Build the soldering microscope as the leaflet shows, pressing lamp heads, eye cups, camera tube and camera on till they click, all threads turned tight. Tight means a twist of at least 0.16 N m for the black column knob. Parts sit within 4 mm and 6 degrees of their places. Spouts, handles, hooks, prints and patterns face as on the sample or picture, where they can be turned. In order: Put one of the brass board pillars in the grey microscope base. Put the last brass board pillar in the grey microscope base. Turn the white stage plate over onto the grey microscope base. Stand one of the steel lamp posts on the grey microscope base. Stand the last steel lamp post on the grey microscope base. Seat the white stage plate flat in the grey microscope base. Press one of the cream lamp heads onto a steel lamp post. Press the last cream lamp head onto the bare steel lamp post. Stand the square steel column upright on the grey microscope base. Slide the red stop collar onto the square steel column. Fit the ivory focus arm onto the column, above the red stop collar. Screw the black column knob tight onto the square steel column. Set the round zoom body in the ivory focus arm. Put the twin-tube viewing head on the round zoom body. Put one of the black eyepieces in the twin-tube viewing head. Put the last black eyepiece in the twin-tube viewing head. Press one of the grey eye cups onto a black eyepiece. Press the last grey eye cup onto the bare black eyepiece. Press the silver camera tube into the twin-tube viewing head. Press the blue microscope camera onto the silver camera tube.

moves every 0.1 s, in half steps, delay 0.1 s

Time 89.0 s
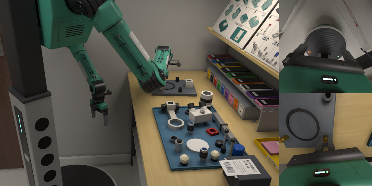C525 R530665617500600500516500401015e511613525 L441714603499600500568501427111e395608665

hold
hold
hold
R497498500500500500512
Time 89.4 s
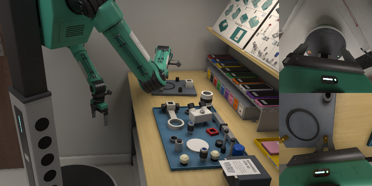C525 R530665617500600500516500401015e511613525 L441714603499600500568501427111e395608666

hold
hold
hold
R499498499
R499486499
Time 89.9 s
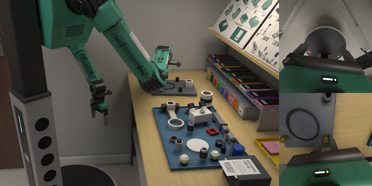C525 R530665617500600500516500401027e511613525 L441714603499600500568501427111e395608666

R499466499500500500540
R497450486500502500540
R492446468500504500540
R490452435500508500540
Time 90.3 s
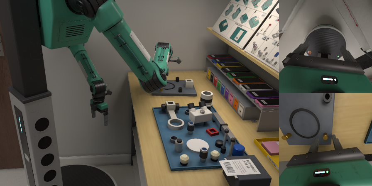C525 R530659616500600500516500401057e512613524 L441714603499600500568501427111e395608666

R492464404500512500535
R498476383500516500500
R505484375499518501500
R509490377499518501500e496480386
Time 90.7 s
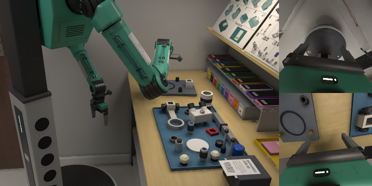C525 R529651597500600501507501400110e512613506 L441714603499600500568501427111e395608666

R512492377499518499500
R516494375499518499500
R518494376499518501500
R522494375499518501500
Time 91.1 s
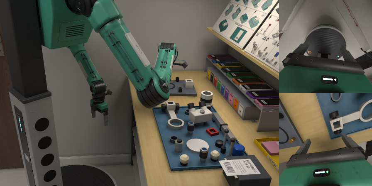C525 R532650570500600501494501400110e509607480 L441714603499600500568501427111e395608666

R525496378500518500500
R526498379499518499500
R528498380499518499500
R531500380500518500500
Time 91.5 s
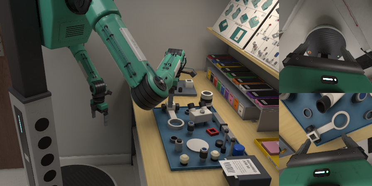C525 R537649543500600501480501402110e505594455 L441714603499600500568501427111e395608666

R532500382500518500500
R535502382497520500500
R538504384497520500500
R544508384499518499500
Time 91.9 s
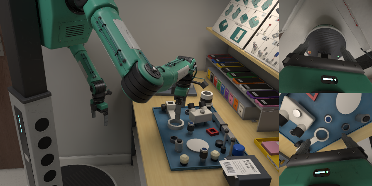C525 R545650517500600501466501406110e498578438 L441714603499600500568501427111e395608666

R547512387499518499500
R546522403499514499500
R540534425500510500500
R527542454500506500500
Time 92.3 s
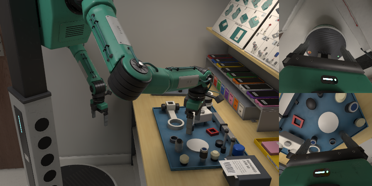C525 R555653493500600501454501411110e490574431 L441714603499600500568501427111e395608666

R512544481
R500530497
R496512502499500499500
hold
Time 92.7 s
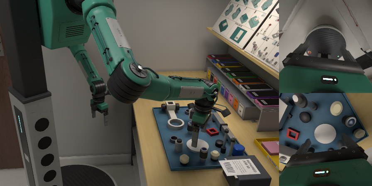C525 R559662487500600501452501412110e489577433 L441714603499600500568501427111e395608666

hold
hold
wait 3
R496496502
hold
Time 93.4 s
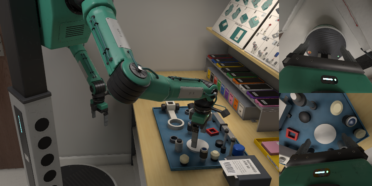C525 R559662487500600500452500412110e489577433 L441714603499600500568501427111e395608666

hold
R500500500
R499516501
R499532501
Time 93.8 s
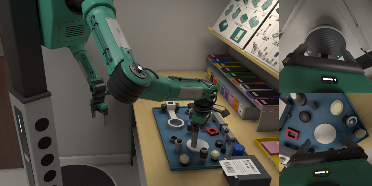C525 R559663488500600500452500412110e490577433 L441714603499600500568501427111e395608666

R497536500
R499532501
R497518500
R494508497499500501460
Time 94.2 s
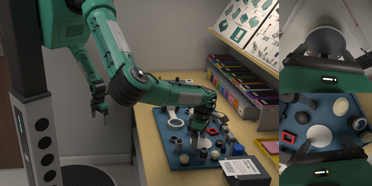C525 R560669488501600501452501412110e490581435 L441714603499600500568501427111e395608666

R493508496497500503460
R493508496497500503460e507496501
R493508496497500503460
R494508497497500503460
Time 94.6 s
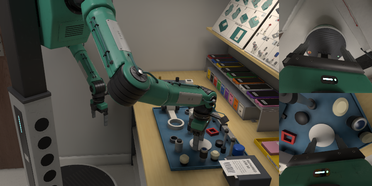C525 R559669488501600501452502412055e490580435 L441714603499600500568501427111e396608665

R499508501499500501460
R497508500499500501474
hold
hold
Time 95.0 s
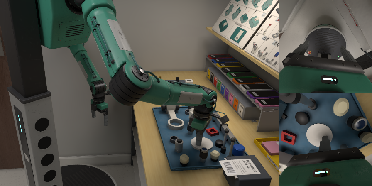C525 R560669488500600500452501412000e491580435 L441714603499600500568501427111e396608665

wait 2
R496498499
R497486500499500501540
R501476501500498500540
R503470503500494500540
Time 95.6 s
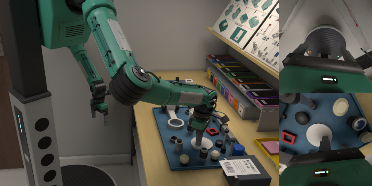C525 R560669488500600500452500412002e491580435 L441714603499600500568501427111e396608665

R506474508500482500540
R515478514500470500540
R517484514500468500540
R514486511500474500528
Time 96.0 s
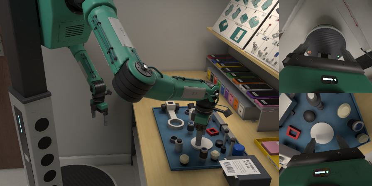C525 R562664490500600500464500407082e494576435 L441714603499600500568501427111e395607666

R506490506500484500500
hold
hold
hold
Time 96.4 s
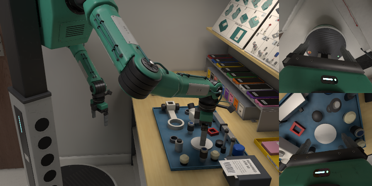C525 R564662491500600500476500403110e497574435 L441714603499600500568501427111e395607666

R497516500
R496534502
R496538502
R497534500
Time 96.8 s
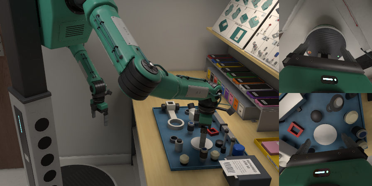C525 R564666491500600500476500403110e497576436 L441714603499600500568501427111e395608666

R499518499
R497504500
hold
R497498500500500500460
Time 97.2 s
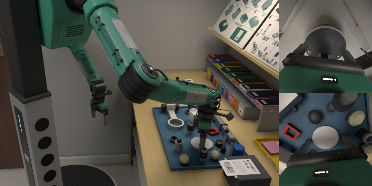C525 R564671491500600500476500403110e497579438 L441714603499600500568501427111e395607665

R497498500500500500460
R497498500500500500460
R497498500500500500460
R497498500500500500490
R497498500500500500490
R497496500500500500490
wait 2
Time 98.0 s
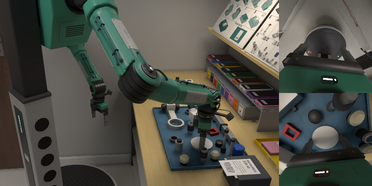C525 R564671491499600500476500403088e497579438 L441714603499600500568501427111e395608665

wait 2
R499476501
R497450503
R495418511
R494400527500498500500
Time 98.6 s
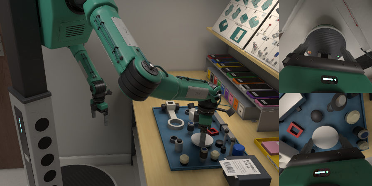C525 R564664492499600500476500403088e497576436 L441714603499600500568501427111e395607665

R487400557500496500500e527462495
R484416584e543474510
R480436605500498500500e555492530
R479456618500496500500e559512545
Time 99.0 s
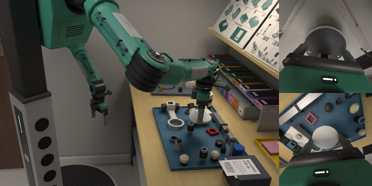C525 R562644506500600500478500402088e502568435 L441714603499600500568501427111e395608666

R476472621e554536559
R476484621503496500500e543562571
R476492624503496500500e533582587
R475496628500496500500
